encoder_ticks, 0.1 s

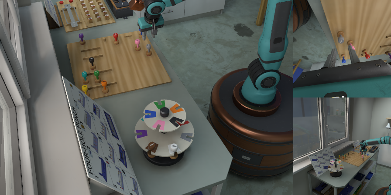R joints 16 0 111 -20 65 81, 616 -231 118, 0 -32 -95, 100 1 0, 37. Camera 1051 970 956, -23 -67 -70, -94 35 -2
2230,2048,3309,1820,2785,2971,37

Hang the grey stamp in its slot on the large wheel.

2232,2054,3324,1813,2764,2979,37
